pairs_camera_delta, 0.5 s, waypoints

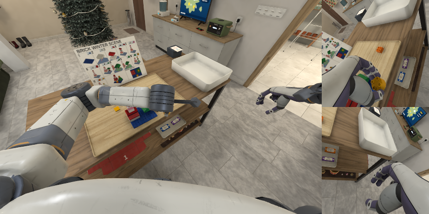R 466 -1 482, 0 62 78, -8 -78 62, 38, tips 15 20 125, 24 73 126, 6 74 125, -10 40 66, -21 39 60. L 28 19 518, 0 62 78, -9 78 -62, 25, tips 15 -26 124, 24 -67 125, 6 -66 125, -10 -42 56, -22 -42 51. Base. Head 5 51. Camera 1364, 0 -63 -78

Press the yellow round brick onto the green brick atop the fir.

R: position x=+0 y=+0 z=+0 grip=+1 thumb thumb_x=+0 thumb_y=+0 thumb_z=+0 index index_x=+0 index_y=+0 index_z=+0 middle middle_x=+0 middle_y=+0 middle_z=+0 ring ring_x=+0 ring_y=+0 ring_z=+0 little little_x=+0 little_y=+0 little_z=+0 | L: position x=-15 y=-11 z=+8 rotation rx=+0.0 ry=-3.0 rz=-3.8 grip=-15 thumb thumb_x=+1 thumb_y=-12 thumb_z=-3 index index_x=-1 index_y=+7 index_z=-2 middle middle_x=+0 middle_y=+6 middle_z=-2 ring ring_x=+0 ring_y=+0 ring_z=+0 little little_x=+1 little_y=+1 little_z=+1 | base forward=+0 left=+0 turn_left=+0.0
